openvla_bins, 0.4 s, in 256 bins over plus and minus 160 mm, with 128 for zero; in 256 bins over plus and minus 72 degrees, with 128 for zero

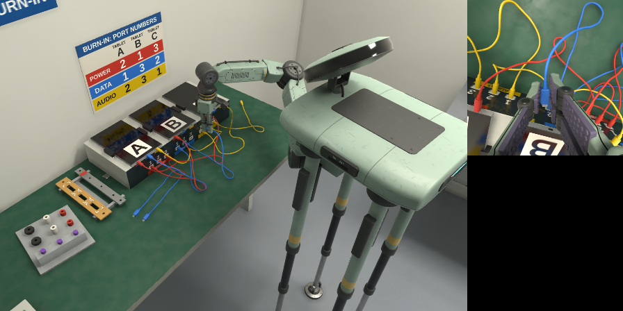R -104 -117 1584, -2 74 67, -32 63 -71, 12. Base. Camera 1125, 1 -74 -67

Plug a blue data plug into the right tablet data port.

161 87 173 128 143 142 1 128 128 128
